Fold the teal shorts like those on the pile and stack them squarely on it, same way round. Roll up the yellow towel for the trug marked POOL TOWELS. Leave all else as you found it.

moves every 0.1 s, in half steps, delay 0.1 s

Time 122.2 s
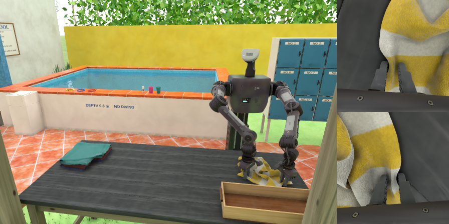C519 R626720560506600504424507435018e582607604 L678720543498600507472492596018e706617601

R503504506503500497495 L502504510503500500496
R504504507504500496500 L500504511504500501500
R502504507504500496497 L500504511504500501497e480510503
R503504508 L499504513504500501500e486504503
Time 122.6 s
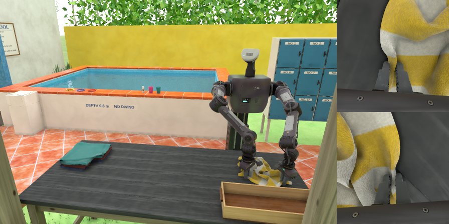C519 R627720560508599506424510435008e582608604 L678720544497599510472490596010e704618601

R504504507 L499504513503500500497e492502503
R506504508 Le494504503
R504504507500500500497
L502504510
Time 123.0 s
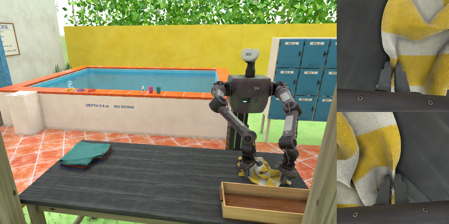C519 R628720561509599507424512436005e582608604 L677720545497599512472488595005e704617601

hold
R500504506500500500504
hold
hold
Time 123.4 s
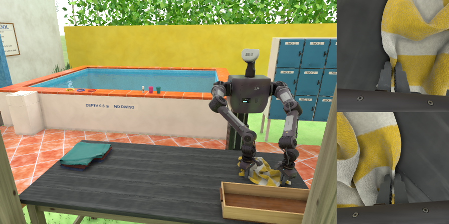C519 R628720561509599507424512436004e581608604 L677720545497599512472488595005e704617601

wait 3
R504498504501494501500 L510498515500502500500
R509490503500488503500 L518490519499504501500
R511480502499484501500 L523480519497506500500
R510474501497482500500 L525474518497508500500
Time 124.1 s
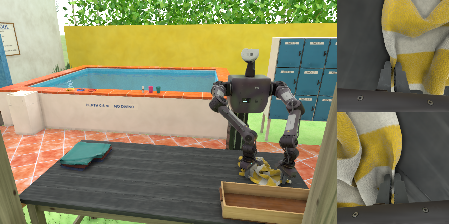C519 R628720561508599507427511433004e583607603 L679720547497599511474488596005e709614600

R508470500497480500500 L523470519497508500500
R508468500496478502500 L522466520497508500500
R508464500496476502500e515470495 L522462518497508500500
R506460500497476503500 L523460519497508500500
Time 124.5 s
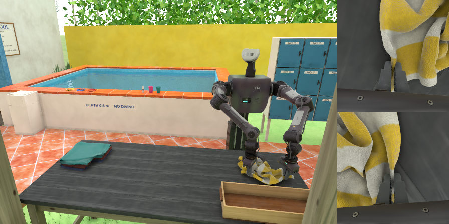C519 R631714560507600506438509422004e583603603 L684713550498600509479491597005e722608600

R506456500497474503500 L522458520496510499500
R503454500496474502500 L520454519496510499500
R503450500496472502500 L519450518497510500500
R503448500496472502500 L516448518497510500500
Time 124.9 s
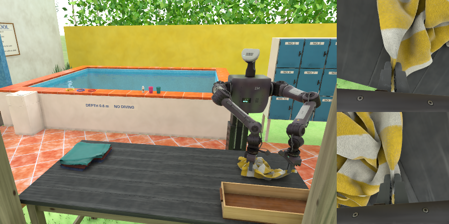C519 R632704560504600504454506411004e584594603 L689704553498600506486494599005e732600601

R501446501496472502500 L515446516496510499500
R500442500499470501500e509458505 L512442514496512499500
R500440500497470503500e510456507 L510440512496512499500
R500438500496470502500e505456510 L507438510496512499500
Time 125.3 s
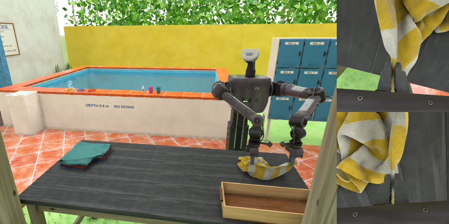C519 R632692559502600503475503403004e584585604 L692692556499600503494497600005e740593604

R499436501496472502500e502456513 L504436507496510499500
R497434500493476502500 L502434504494508500500
R496432499490486502500 L499432501492506500500
R494430500489496500500 L497430500487502499500e505452515
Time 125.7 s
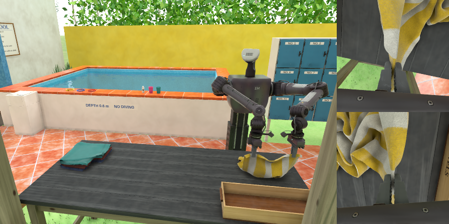C519 R632678559500600499495499400004e583575607 L693678558500600499502501600005e744585607

R490428502486500500500 L493428502487500499500e503450517
R486426500486500500500 L490426502486500500500e506462517
R484426502487500499500 L490424502486500500500e501454520
R483426503486500500500 L490424502487500499500e496450521
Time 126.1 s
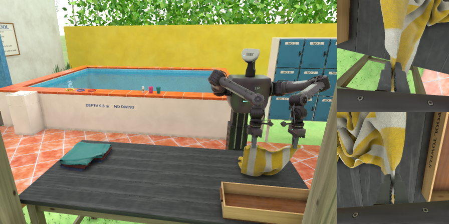C519 R630662558500599489497489401004e578565613 L692663557500599489502511599005e747575612

R482426502487500502500 L486426503487500499500e492454520
R482426502489500500500 L486428503489500500500e489450523
R480430503489500500500 L486430503489500500500e491456522
R482432505489500500500 L484432502489500500500e492466517
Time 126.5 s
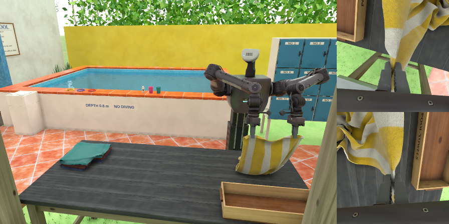C519 R627646558500598479497479402004e572558621 L690646557500598480503520598005e746564618

R482436505490500502500 L484436502489500500500e488462522
R483440503492500500500 L487440505492500500500e485462522
R483446503492500500500 L487446505492500500500e488472516
R486454503492500500500 L489454503492500500500e490482510
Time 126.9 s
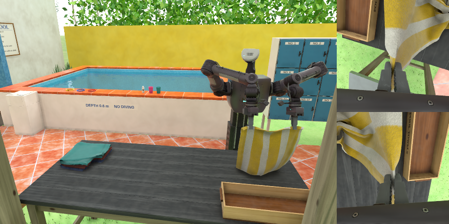C519 R623632559500596472497472404004e568552628 L687632558499596473502527596005e745555623

R493474504 L493472502
hold
hold
hold
